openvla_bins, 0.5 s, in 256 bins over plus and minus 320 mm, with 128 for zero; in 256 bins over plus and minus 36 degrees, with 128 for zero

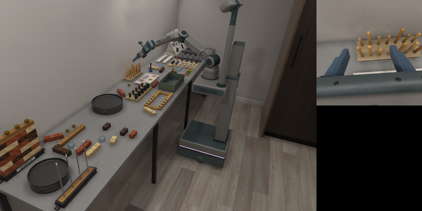R -215 -448 2290, -67 46 59, 40 -45 80, 75. Base. Camera 980, 3 -87 -50

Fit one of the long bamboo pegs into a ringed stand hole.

120 149 142 128 128 128 51 128 128 128
